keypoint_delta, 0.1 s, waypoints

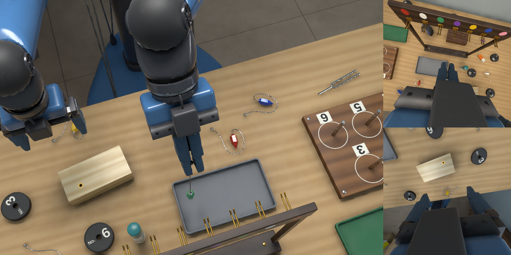R -253 702 297, 0 100 0, -95 0 -31, 94. L -1 594 204, 18 83 -54, -95 0 -31, 7. Base. Camera 883, 0 92 40, 100 0 0

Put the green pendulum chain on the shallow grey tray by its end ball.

R500500500 L500540500496500499504500502 B500500500
